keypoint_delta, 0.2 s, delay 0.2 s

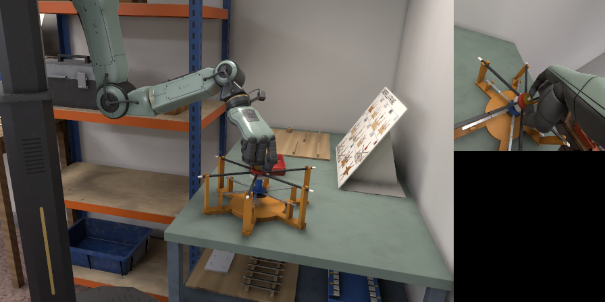R 90 355 904, 2 100 -3, 47 -4 -88, 10, tips 18 35 129, 25 74 130, 8 54 75, -14 52 67. Base. Camera 470, 1 32 95, 100 -3 0

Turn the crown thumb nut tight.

R504500502502500488501501511t508515493i501486493m500500500r500500500 B500500500
